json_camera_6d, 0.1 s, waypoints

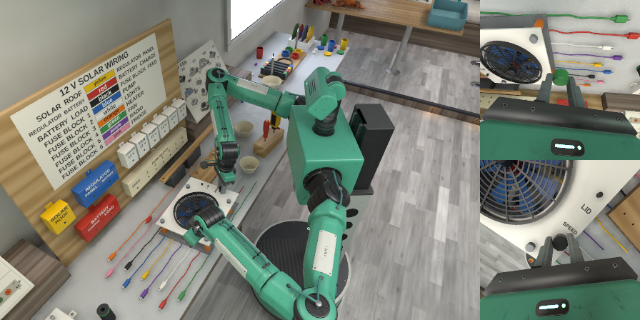R -79 122 1386, -16 75 64, -42 -64 64, 26. L -168 266 1116, -38 43 82, -60 56 -57, 27. Base. Camera 1160, 1 -71 -70
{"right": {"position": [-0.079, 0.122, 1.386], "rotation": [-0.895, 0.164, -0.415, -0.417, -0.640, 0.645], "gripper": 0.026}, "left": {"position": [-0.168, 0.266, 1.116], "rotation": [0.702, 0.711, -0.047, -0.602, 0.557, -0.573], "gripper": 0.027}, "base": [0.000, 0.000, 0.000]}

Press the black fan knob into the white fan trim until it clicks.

{"right": {"position": [-0.078, 0.134, 1.398], "rotation": [-0.897, 0.160, -0.412, -0.411, -0.642, 0.647], "gripper": 0.016}, "left": {"position": [-0.168, 0.266, 1.116], "rotation": [0.704, 0.709, -0.048, -0.602, 0.559, -0.570], "gripper": 0.016}, "base": [0.000, 0.001, 0.001]}
